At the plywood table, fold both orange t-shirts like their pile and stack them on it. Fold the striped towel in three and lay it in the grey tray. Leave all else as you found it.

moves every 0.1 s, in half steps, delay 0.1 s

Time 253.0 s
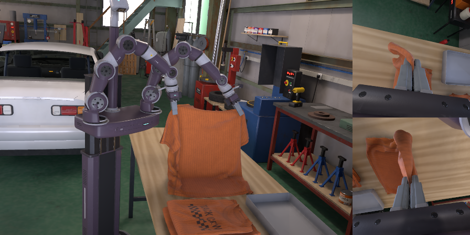C515 R505615686516598506477498597007e439523661 L602615708557582496517483403007e511528714

R495498497
hold
L498498499
hold
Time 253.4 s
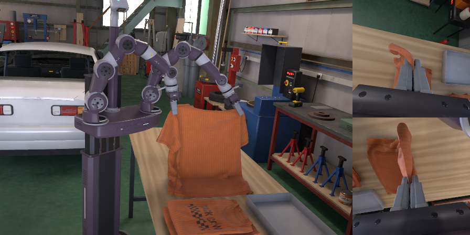C515 R505614685516598506477498597007e439523661 L602615708557582496517483403007e511528714

hold
hold
hold
hold
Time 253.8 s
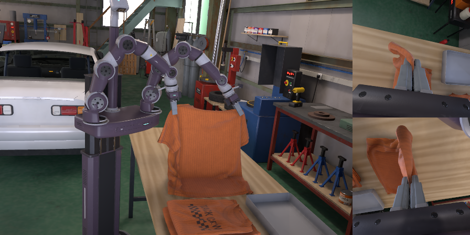C515 R505614685516598506477498597007e439523661 L602615708557582496517483403007e511528714

hold
hold
hold
hold
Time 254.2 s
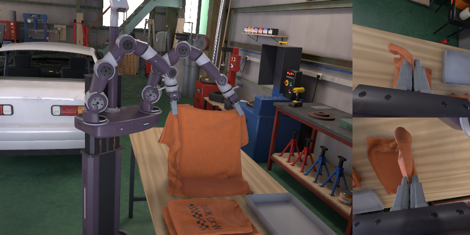C515 R505614685516598506477498597007e439523661 L602615708557582496517483403007e511528714

hold
hold
hold
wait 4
R497498497 L497498497 B499501500
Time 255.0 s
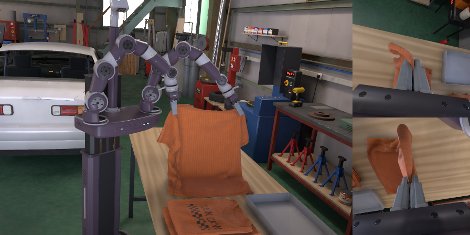C515 R505614685516598506477498597007e439523661 L602615708557582496517483403007e511528714

R496498495 L498498494 B498501500
R498498494 L498498494 B497501500
R498498494 L498496494 B497502500
R498498492 L499496490 B496503500
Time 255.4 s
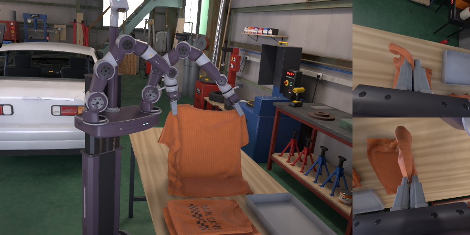C515 R505614685516598506477498597007e439523661 L602615708557582496517483403007e511528715

R499498490 L501496489 B496503500
R501498487 L501498489 B495503500
R500498485 L500498485 B494504500
R499498484 L499496484 B493505500
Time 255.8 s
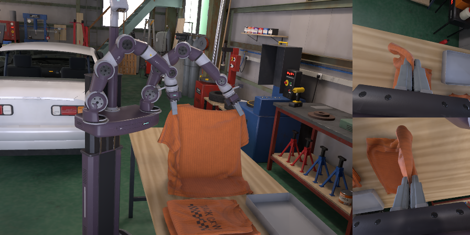C515 R505614685516598506477498597007e438523662 L603615708557582496517483403007e511529716

R499498484 L499496484 B493505500
R501498483 L501498483 B492505500
R503498480 L503498480 B491505500
R502498479 L502496479 B491506500
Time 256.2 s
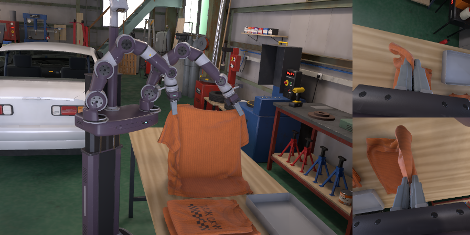C515 R505614685516598506477498597007e438523665 L602615708557582496517483403007e511529718

R502498477 L500496477 B491506500
R503498476 L502498477 B490506500
R503498476 L503498474 B489507500
R503498474 L503496474 B488508500
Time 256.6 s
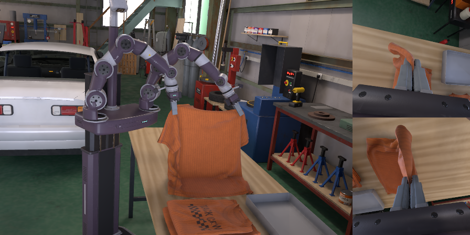C515 R505614685516598506477497597007e437523668 L602615708557582496517483403007e510530721

R503498474 L503496474 B488508500
R504498472 L505496474 B488507500
R504498470 L504498472 B488508500
R504498470 L503498468 B487508501
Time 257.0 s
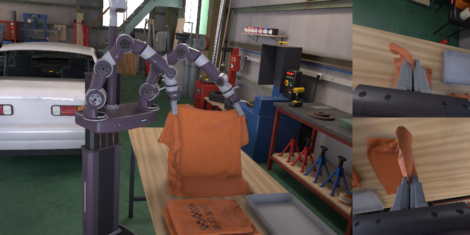C515 R505614685516598506477498597007e436523672 L602615708557582496518483403007e510532724

R504498472 L504498470 B487508501
R504498470 L504496472 B487509500
R505498467 L503496468 B486509500
R508498469 L505498467 B486509500
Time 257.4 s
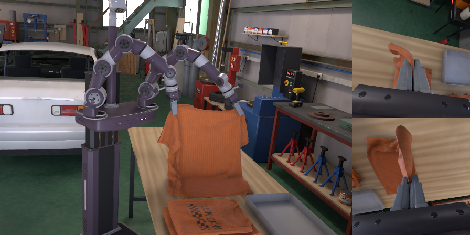C515 R505614685516598507477497597007e435523676 L602615708557582496518483403007e510533728

R505498467 L505498467 B486509500
R503498466 L505496467 B486509500
R505498467 L505496467 B486509500
R505498467 L505496467 B486509500
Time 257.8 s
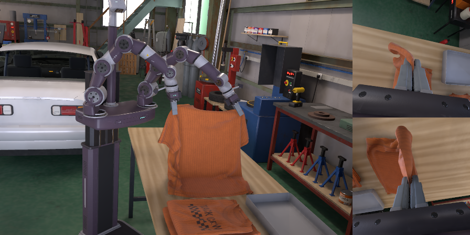C515 R505615685516598507477497597007e435524680 L602615708557582496518483403007e510536731

R505498467 L505498467 B485509500
R505498467 L505498467 B485510500
R505496467 L505496467 B486510500
R505496467 L505496467 B486509500
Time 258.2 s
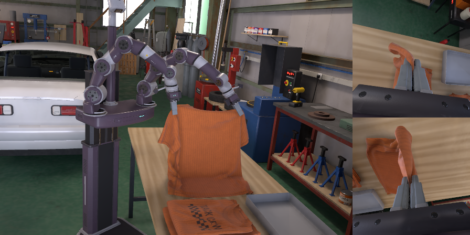C515 R505615685516598507477497597007e434525685 L602615708557582496518483403007e510538735

R507498467 L505498467 B486509500
R505500465 L505496465 B486509500
R503498468 L506496469 B486509500
R506496469 L504498470 B486509500
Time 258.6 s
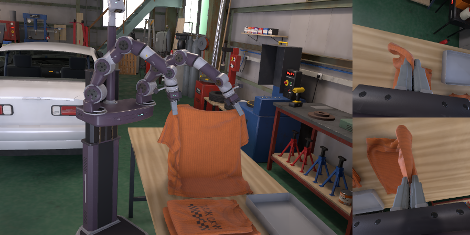C515 R505615685516598507477497597007e435526689 L603615708557582496518483403007e511541738

R504498472 L504496470 B486509500
R504498472 L504496472 B487508501
R504498470 L504498470 B487508501
R504500470 L504496470 B488508500
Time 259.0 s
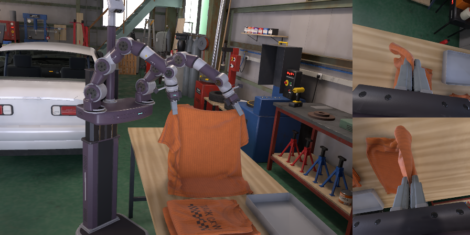C515 R505614686516598507477497597007e434527693 L602615709558582496518483403007e511544741

R504498472 L504498472 B488508500
R505496474 L503498474 B488507500
R503498474 L503496474 B489507500
R501498475 L502496477 B489507500
